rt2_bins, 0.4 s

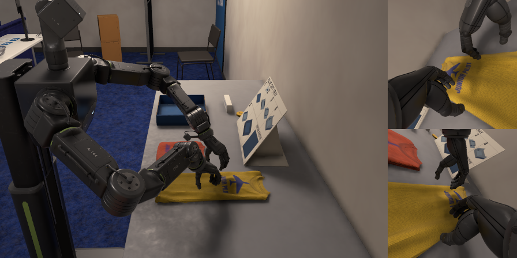R 531 -73 65, 0 0 -100, 82 57 0, 44, tips 13 11 104, 18 68 105, 4 68 105, -11 68 102, -23 70 91. L 577 45 64, 0 0 -100, -81 58 0, 44, tips 13 -11 104, 17 -68 105, 3 -68 105, -10 -68 102, -23 -70 92. Base. Camera 441 -1067 808, 4 89 -46, 100 -4 1

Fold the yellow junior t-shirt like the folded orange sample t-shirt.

0 140 128 121 128 130 100 116 128 128 128 128 128 128 128 128 128 128 128 128 128 128 128 114 133 121 128 128 154 114 128 128 128 128 128 128 128 128 128 128 128 128 128 128 128 128 128 128
